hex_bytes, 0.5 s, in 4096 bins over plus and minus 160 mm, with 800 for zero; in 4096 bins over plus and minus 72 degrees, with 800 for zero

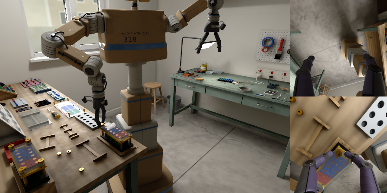R -229 473 835, 0 100 0, 14 0 99, 30, tips 0 -23 146, 0 23 146. L 355 129 1030, 0 100 0, -91 0 -41, 126, tips 0 75 146, 0 -74 147. Base. Camera 1371, 0 36 93, 100 0 0

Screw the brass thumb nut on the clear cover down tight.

8007FA7FF8077FC18FC37800800800800800800800800800800800800000800800800800800800800800800
